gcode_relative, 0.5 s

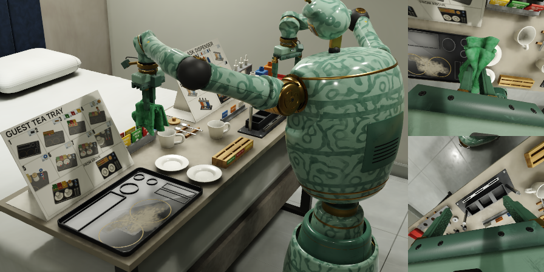R 452 -133 241, 0 0 -100, 0 100 0, 110. L 435 512 262, 1 0 -100, 28 -96 0, 15. Base. Camera -935 1266 903, 73 -52 -44, -58 -81 0

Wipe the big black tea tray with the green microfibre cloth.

T2 G91 G1 X0.0 Y-0.3 Z0.2 A0.0 B0.0 C0.0 S7.2
M100 (base) 2.4 17.2 0.0
